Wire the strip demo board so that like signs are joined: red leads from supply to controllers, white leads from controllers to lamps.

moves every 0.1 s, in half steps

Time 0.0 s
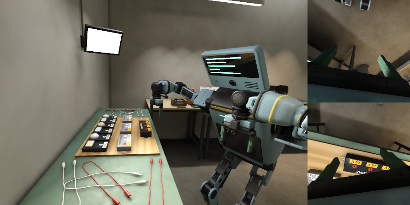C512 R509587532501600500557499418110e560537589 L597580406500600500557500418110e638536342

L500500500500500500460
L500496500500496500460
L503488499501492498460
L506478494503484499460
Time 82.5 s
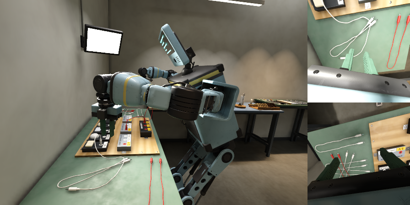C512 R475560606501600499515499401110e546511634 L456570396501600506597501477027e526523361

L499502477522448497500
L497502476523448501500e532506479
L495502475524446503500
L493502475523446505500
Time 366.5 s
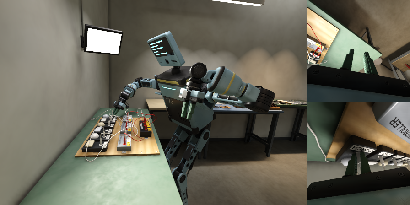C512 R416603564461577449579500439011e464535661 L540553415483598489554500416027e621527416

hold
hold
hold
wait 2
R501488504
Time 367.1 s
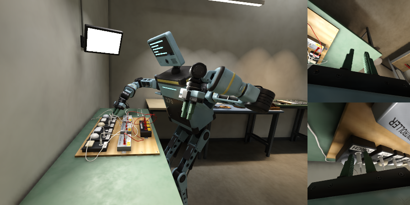C512 R417603565461577449579500439027e464535661 L540553415483598489554500416027e621527416

R502472507
R508450515
R511432525
R502416540503506497500
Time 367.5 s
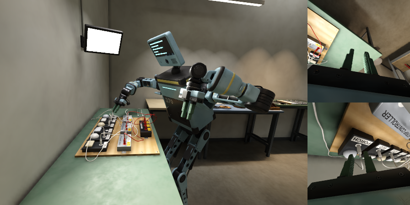C512 R418595567461577449579500439027e469533665 L540553415483598489554500416027e621527416

R494410553508512494500
R489424560515526486500
R489448560519538479500
R496468560521544475500
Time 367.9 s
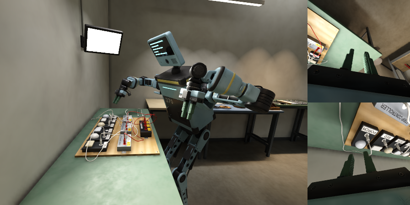C512 R416577580461585464567500426027e473531668 L540553415483598489554500416027e621527416

R502478559519546473500
R506482559518546470500
R507486557516546469500
R508490555514546469500
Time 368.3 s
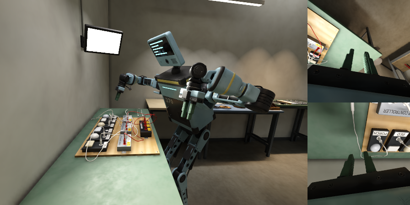C512 R417573591470594485543499410027e470530666 L540553415483598489554500416027e621527416

R510490554510544468500
R511492550507544466500
R512494548505544466500
R513496546503544465500
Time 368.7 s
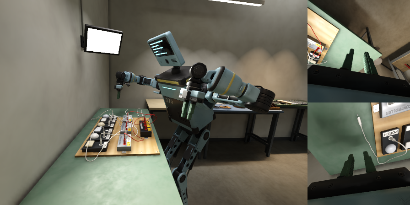C512 R419571602491600498511499401027e469529665 L540553415483598489554500416027e621527416

R513496544500544466500
R512496542496544467500
R513496540493544468500
R511498537491544468500
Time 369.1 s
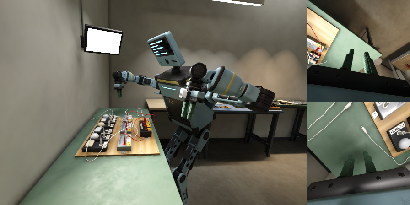C512 R422570613518598494474499404027e470530666 L540553415483598489554500416027e621527416

R510498535489544469500
R509500532486544470500
R508500528482544471500
R507502525479544472500
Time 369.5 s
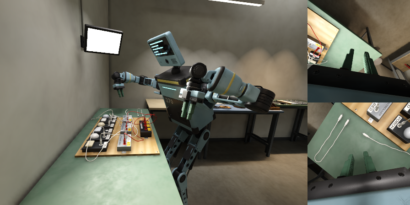C512 R424570619534592478447500415027e473530668 L540553415483598489554500416027e621527416

R505504523479544474500e524510516
R504508520476544476500e528514517 Le498504499
R503510516475544479500
R499514508476540484500
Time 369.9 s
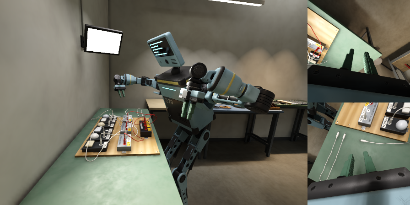C512 R425571624538577448419500441027e479533672 L540553415483598489554500416027e621528416

R501522504477536486500
R500526500480530489500
R501528496485520493500
R502526494492510498500
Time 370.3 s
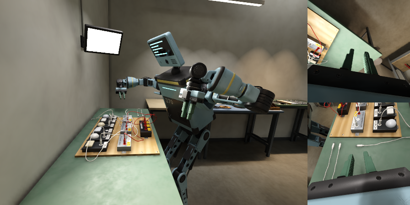C512 R425576624530565430408500460027e485533675 L540553415483598489554500416027e621528416

R502522492
hold
R503504499
hold
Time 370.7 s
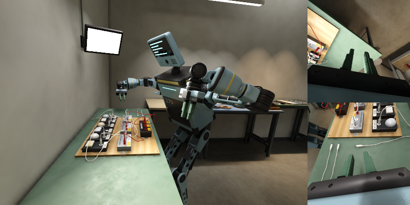C512 R426579623529564429408500461027e485533675 L540553415483598489554500416027e621528416

hold
R499492502
R500482500
R500464500e502506501 Le500498500
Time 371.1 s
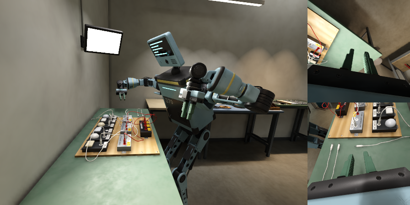C512 R426577623529564429408499462027e485533675 L540553415483598489554500416027e621528416

R500450500
R500446500
R500452500
R500466500
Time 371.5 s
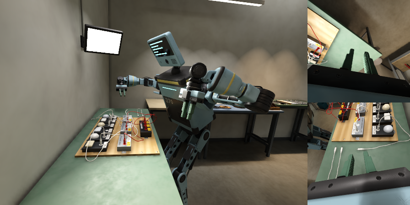C512 R426567623529564429408499462027e486534675 L540553415483598489554500416027e621528416

R500478500
hold
hold
hold
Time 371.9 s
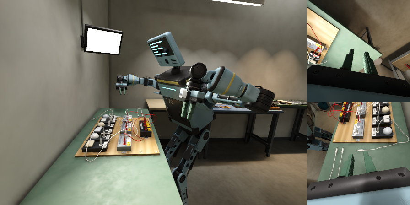C512 R426564623529564429408500461027e486533675 L540553415483598489554500416027e621528416

B499498500
B497493500
B494485499
B491478498
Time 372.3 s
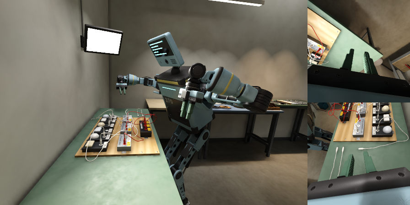C512 R425564627529565429408500462027e485533679 L539554419483598489554500416027e620528419

B489472498
B487469498
B487467498
B487469498
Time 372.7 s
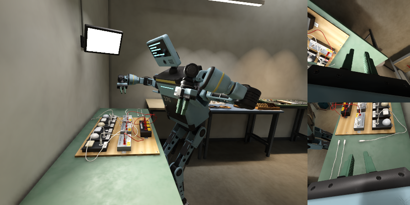C512 R423564641529564429407500462027e484533693 L537553432483598489554500416027e617528432

B489472498
B491478498
B494485499
B497493500
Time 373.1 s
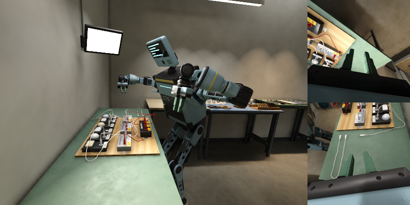C512 R422564653528564429407499463027e483533704 L534553444483598489553500415027e615528443

hold
hold
hold
hold
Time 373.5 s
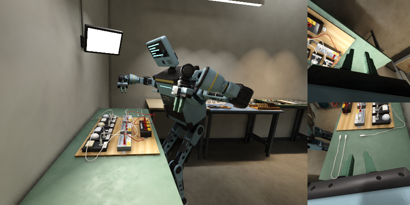C512 R422564653528564429407500462027e483533704 L534553443483598489553500415027e615528443

hold
hold
hold
R501500498500496500500
R501500496500490500500
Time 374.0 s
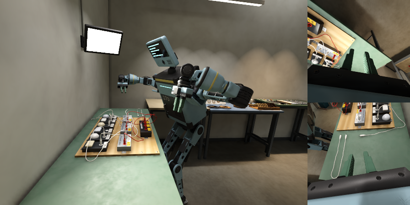C512 R422564653529564429408499461027e482533704 L534553444483598489553500415027e615528443

R502500488502478501500
R504500474502468501500
R504502449504456501500
R502502429503448503500
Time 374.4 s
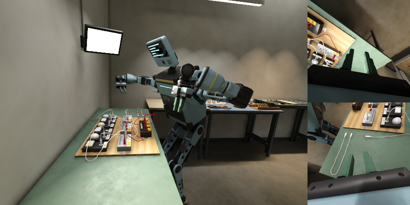C512 R423564647544566438419500442027e474532700 L534553444483598489553500415027e615528443

R501502412503444503500
R501504406503444503500
R501508399503442503500
R499510397503444503500e417488411
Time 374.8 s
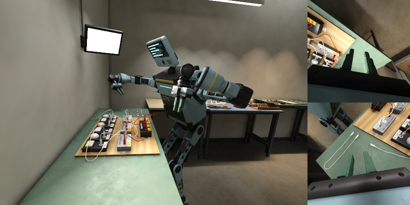C512 R423565627563568463450500413027e456530685 L534553444483598489553500415027e615528443

R499516397501444504500
R499524399501444504500
R501546406501444504500
R505566413501446504500
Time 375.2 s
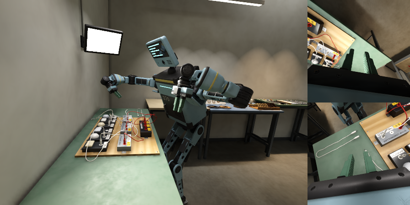C512 R423569608571570489485500401027e440530663 L534553444483598489553500415027e615528443

R507586437501454504500
R510596461499466504500e483530442
R512590483499480502500e493528468
R511572493499492502500
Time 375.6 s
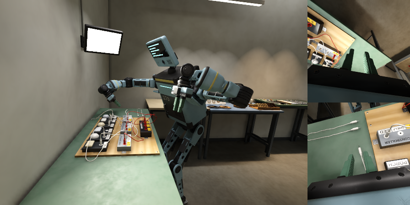C512 R425590596569572512517500402027e435536648 L534553444483598489553500415027e615527443

R507550498
R504528501
R502512501
hold
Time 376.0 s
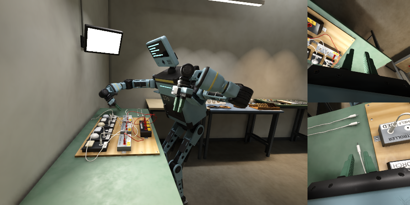C512 R426597596568572513518500402027e435539648 L534553444483598489553500415027e615528443

hold
R508504502
R520510504500498500500
R535522509500496500500
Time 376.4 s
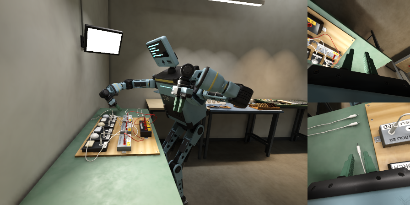C512 R428598596568572512518500402027e436540649 L534553444483598489553500415027e615528443

R543532511500496500500
R541542511500496500500
R533546508
R522542505
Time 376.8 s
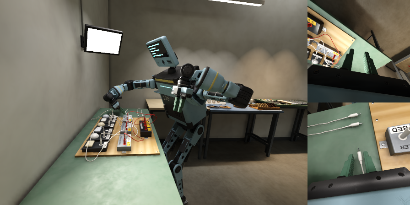C512 R436605598568572515521500402027e437543653 L534553444483598489553500415027e615528443

R512534502e499508496
R504526499
R500516500
hold
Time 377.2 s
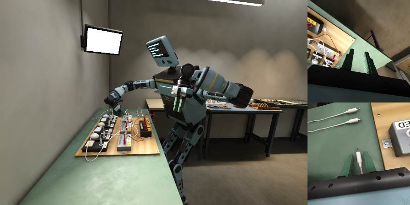C512 R438612599568572515521500402027e438545653 L534553444483598489553500415027e615527443

hold
R500504500500500500473
hold
hold
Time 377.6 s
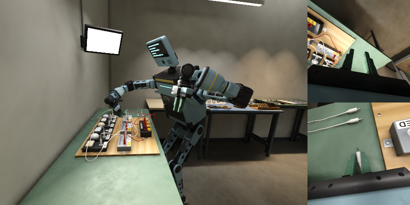C512 R438612599568572515521500402011e438545653 L534553444483598489553500415027e615528443

hold
hold
hold
hold
R503494499
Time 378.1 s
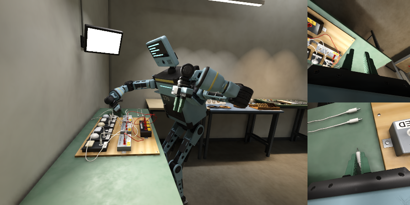C512 R438612599568572515521500402011e438545653 L534553444483598489553500415027e615528443

R503478499
R501450498
R501426496500498500500
R501400492498486508500
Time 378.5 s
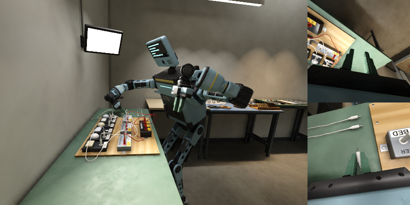C512 R438603598568572515522500402011e438541655 L534553444483598489553500415027e615528443

R500382485498474514500e495444496
R499380477493464521500e492436485
R501390465490458524500e492424472
R503408457488454525500e494414460
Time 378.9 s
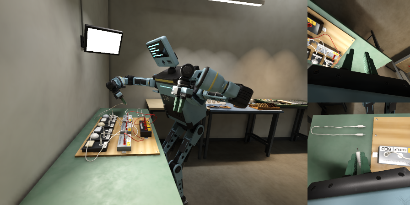C512 R438581595554581524541500409011e436528652 L534553444483598489553500415027e615528443

R505424451484452524500e498414460
R504442449483452522500e502432461
R503452444481452521500e502450461
R505462439477452520500
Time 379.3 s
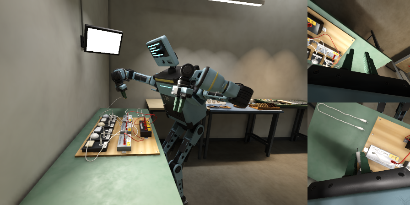C512 R439564582526592528573500432011e436512643 L534553444483598489553500415027e615528443

R507468437475452519500
R508470435474454517500
R509478432473454512500
R510484430472452510500
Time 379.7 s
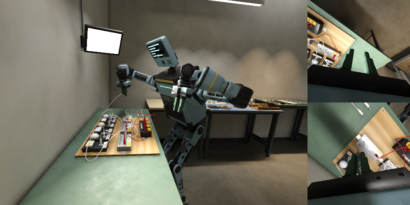C512 R441558568506599515593500462011e436509637 L534553444483598489553500415027e615528443

R510488428472452508500
R512490428471454505500e498500480
R512492428470454503500e496510480
R515496427470452501500e492526479
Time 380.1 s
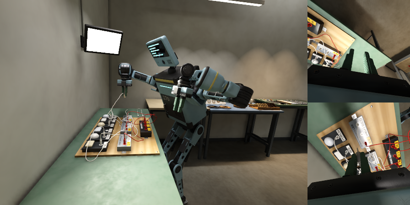C512 R443556553500600495600500497011e436510632 L534553444483598489553500415027e615527443

R517502428469452498500e492530480
R517502428470454497500e493528483
R519504428471454493500
R520514431472452489500
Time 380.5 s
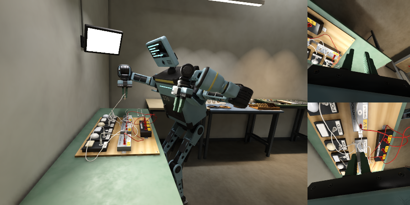C512 R447557537508596475595500532011e434516627 L534553444483598489553500415027e615528443

R520512431473452487500
R521520435473452485500
R523524436474452483500
R521530440476454482500
